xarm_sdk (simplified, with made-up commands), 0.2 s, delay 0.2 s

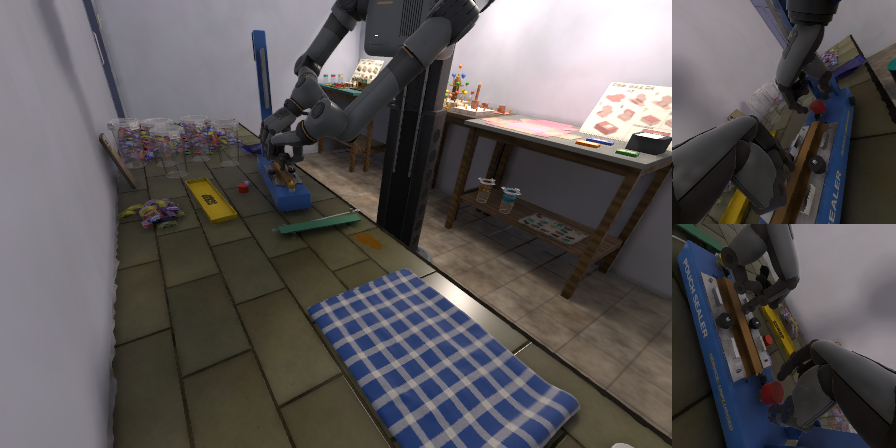R 528 -172 91, 8 -33 -94, 100 3 7, 20, tips 17 21 124, 26 72 125, 6 44 75, -13 41 67. L 596 -41 84, 8 -24 -97, -30 92 -26, 0, tips 24 -44 81, 23 -47 124, 6 -44 75, -13 -41 67. Base. Camera 1140 638 395, -66 -56 -50, -66 75 4
right.set_servo_cartesian([528.2, -171.7, 91.5, 175.7, 19.4, 90.4])
right.set_gripper_position(181)
right.move_thumb(16.8, 20.9, 124.0)
right.move_index(25.8, 71.9, 125.2)
right.move_middle(5.6, 43.8, 74.8)
right.move_ring(-13.1, 40.6, 66.6)
left.set_servo_cartesian([596.2, -41.0, 83.9, -165.2, 0.0, -162.1])
left.set_gripper_position(0)
left.move_thumb(23.7, -43.8, 80.8)
left.move_index(23.5, -46.9, 123.7)
left.move_middle(5.6, -44.1, 74.8)
left.move_ring(-13.1, -40.7, 66.7)
base.move(0.0, 0.0, 0.0)

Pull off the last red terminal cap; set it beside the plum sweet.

right.set_servo_cartesian([527.0, -171.0, 82.3, 175.9, 18.9, 90.5])
right.set_gripper_position(0)
right.move_thumb(16.8, 29.5, 123.9)
right.move_index(24.5, 62.4, 125.2)
right.move_middle(5.6, 43.8, 75.3)
right.move_ring(-13.2, 40.6, 66.7)
left.set_servo_cartesian([595.5, -40.7, 69.9, -165.2, 0.1, -162.0])
left.move_thumb(23.7, -44.0, 80.9)
left.move_index(23.5, -46.2, 123.8)
left.move_middle(5.6, -43.9, 75.4)
left.move_ring(-13.5, -40.7, 66.6)
